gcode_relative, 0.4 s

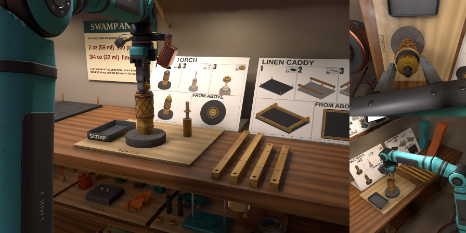R 736 -17 204, 0 0 -100, 100 -3 0, 52. Camera -226 -294 364, 95 17 -26, 18 -98 -2

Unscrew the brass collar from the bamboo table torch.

G91 G1 X0.0 Y0.0 Z-0.4 A0.0 B0.0 C-0.3 S11.6
